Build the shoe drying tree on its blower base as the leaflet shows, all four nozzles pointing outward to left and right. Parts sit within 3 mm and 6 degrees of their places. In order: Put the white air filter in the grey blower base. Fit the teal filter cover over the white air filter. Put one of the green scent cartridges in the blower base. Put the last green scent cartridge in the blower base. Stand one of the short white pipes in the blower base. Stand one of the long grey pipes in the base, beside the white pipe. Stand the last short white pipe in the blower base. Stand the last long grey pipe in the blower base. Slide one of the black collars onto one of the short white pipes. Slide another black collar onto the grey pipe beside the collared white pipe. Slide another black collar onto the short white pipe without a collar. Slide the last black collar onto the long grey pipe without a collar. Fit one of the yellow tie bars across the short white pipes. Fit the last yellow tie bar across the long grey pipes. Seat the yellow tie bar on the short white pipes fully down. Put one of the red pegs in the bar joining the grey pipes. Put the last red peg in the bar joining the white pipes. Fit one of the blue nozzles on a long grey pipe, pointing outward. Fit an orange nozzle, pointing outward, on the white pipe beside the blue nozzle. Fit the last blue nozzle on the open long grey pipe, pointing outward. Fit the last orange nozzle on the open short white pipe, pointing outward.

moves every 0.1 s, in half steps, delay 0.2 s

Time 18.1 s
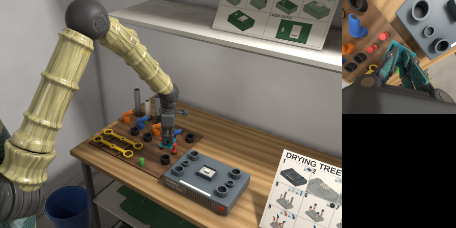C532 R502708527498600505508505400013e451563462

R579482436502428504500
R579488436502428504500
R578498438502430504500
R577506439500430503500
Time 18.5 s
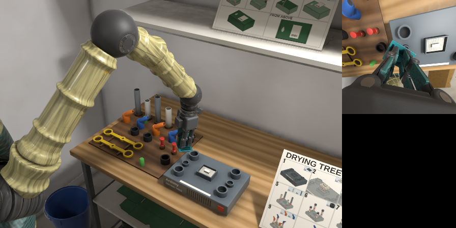C532 R520704513491600503559508419013e472567438

R568516446500436503500
R558526455500448503500
R542536467499460502500
R526544480497474500500
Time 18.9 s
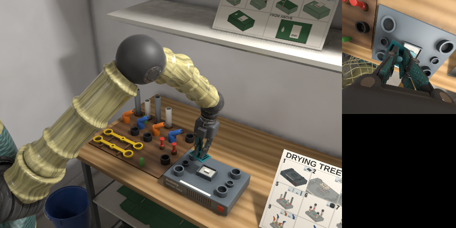C532 R535707501488599499589511455013e487577423

R514540491498488499500
R503528497e516518500
R498514499e508510497
Re503504500
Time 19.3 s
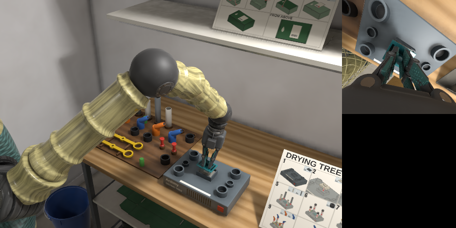C532 R539715498488599496593510466013e493583423

hold
hold
hold
hold
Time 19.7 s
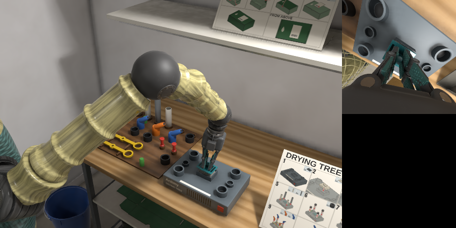C532 R539716498488599496593510466013e493583423

R499500502
hold
R497498503
hold
hold
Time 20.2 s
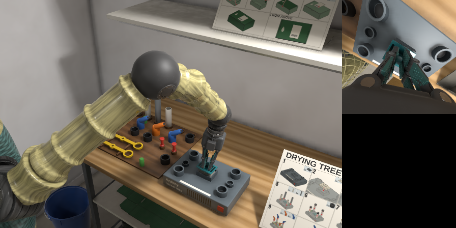C532 R539716498488599496593510466013e493583423

hold
R498502499
R497506497
R496510499
R502508501
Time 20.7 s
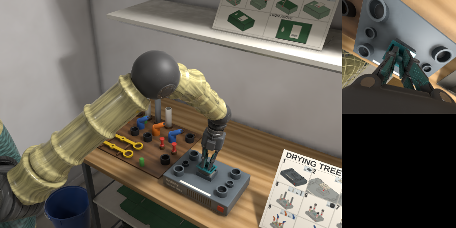C532 R539717498488599496593510466013e493583423

R507504501
R507504501500500497500
R500506500502500491500
R494506500503498484500
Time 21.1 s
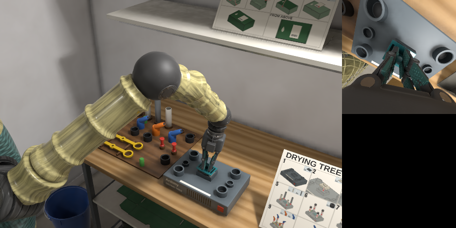C532 R540718498488599496593510466013e494584424

R494506500504500483500
R494506500505500485500
R494504500
R497502500
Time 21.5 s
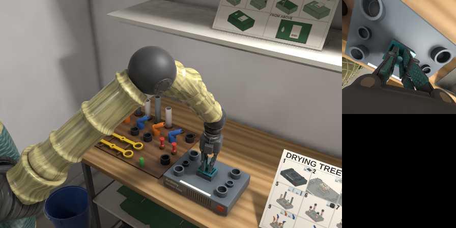C532 R539720498498600499594501466013e489580427

hold
hold
R497500500500500500500
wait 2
R497500500500500500529
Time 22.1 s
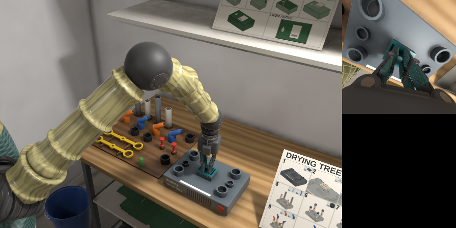C532 R539720498500600500594500466013e489579427

hold
hold
hold
R500496500
R500486500
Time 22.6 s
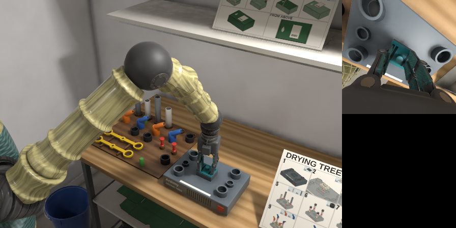C532 R538720498500600500594500466042e489579427

R496476502
R485468505
R470468511
R448470521500498500500
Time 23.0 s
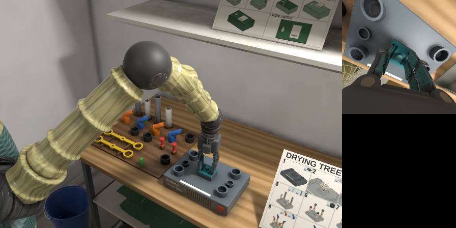C532 R538717498500600500594500466042e487577426

R424476532
R402486540
R387492545e452468540
R380498547500498500500e451472545
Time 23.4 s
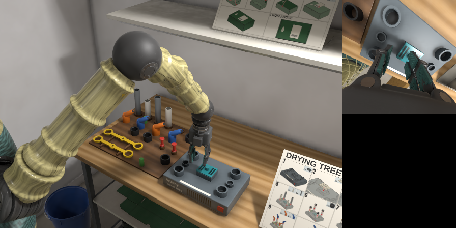C532 R522711504501600500594499467042e478570430

R381506545e450476552
R381512545e449480556
R383516547499498502500
R387522545
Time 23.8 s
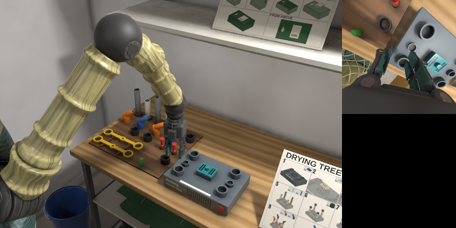C532 R500712513501600500595499468042e466564442

R396526540
R412532535502498501500
R432534526
R459536517
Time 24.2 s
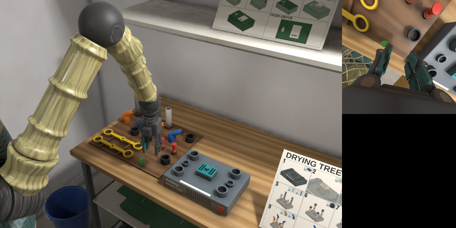C532 R476717522501600499595498469042e455563457

R478536510
R490528505
R497516500
hold
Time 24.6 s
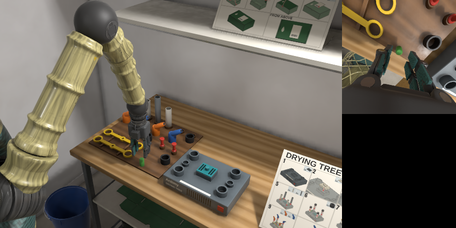C532 R468725526501600500595499469042e452566465

R500500500
hold
hold
R500500500
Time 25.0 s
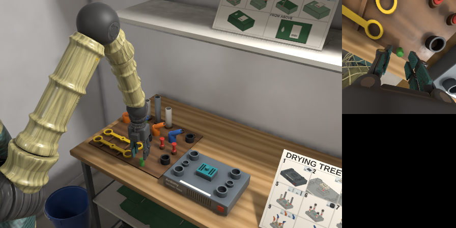C532 R468726526501600500595499469042e453566465

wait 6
R500498497
hold
R500500500
hold
R500504500
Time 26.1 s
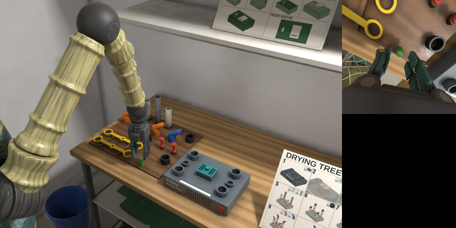C532 R468726525501600500595499469042e453566465

R501510498
R501522498500502500500
R502536501
R502540501
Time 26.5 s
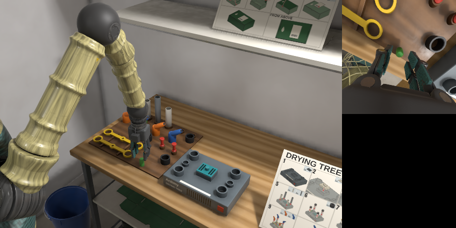C532 R468728525501600500595499469042e454567467

R500530500
R498516499
R498506499
hold
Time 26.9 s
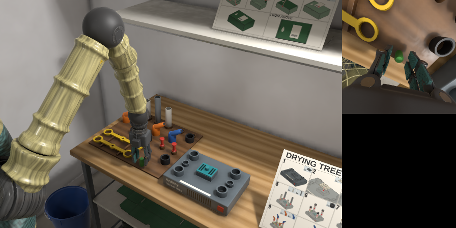C532 R469735526501600500595499468042e455571472

hold
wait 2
R500500500500500500470
hold
hold
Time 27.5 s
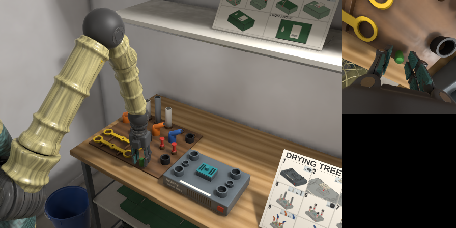C532 R469736525501600500595499469042e455571472

hold
hold
hold
R500496500
R500486500500500500490
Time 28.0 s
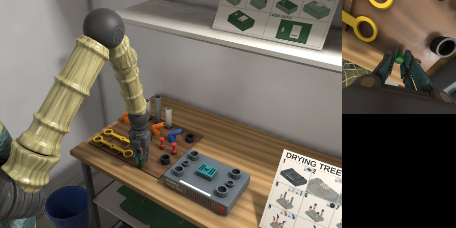C532 R469736525501600500595499469019e455571472

R500472500
R503456497e502478462
R515446492
R537442482
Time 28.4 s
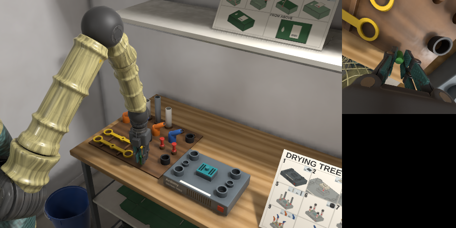C532 R469730525501600500595499468019e455568467

R562442472
R587446461
R603450454
R611456448
